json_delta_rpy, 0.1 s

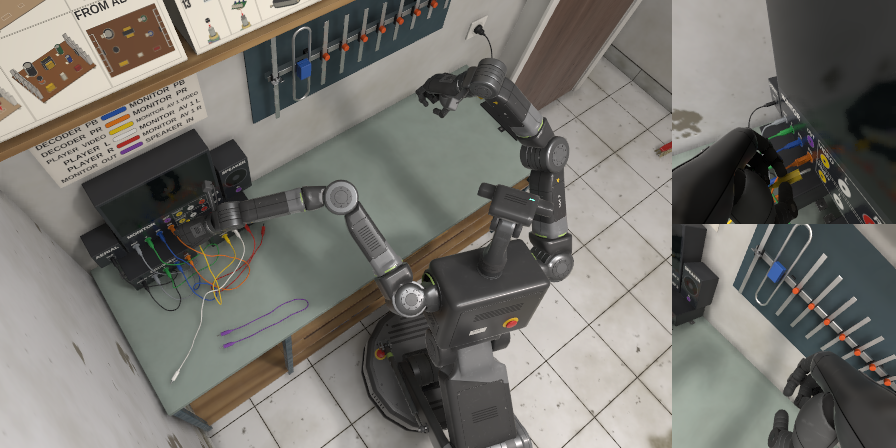R 501 58 529, 0 0 -100, 87 50 0, 8, tips 18 31 106, 18 64 108, 7 43 74, -10 40 66, -22 39 60. L 476 768 196, 48 13 -87, 26 -96 0, 0, tips 18 -35 106, 19 -55 108, 6 -45 63, -10 -42 56, -22 -42 51. Base. Camera -269 607 1604, 41 -17 -89, -27 -96 6

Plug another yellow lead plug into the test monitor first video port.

{"right": {"grip": 0.09}, "left": {"position": {"x": 5.8, "y": 3.5, "z": -5.3}, "rotation": {"roll": 0.3, "pitch": -0.2, "yaw": 0.9}}}
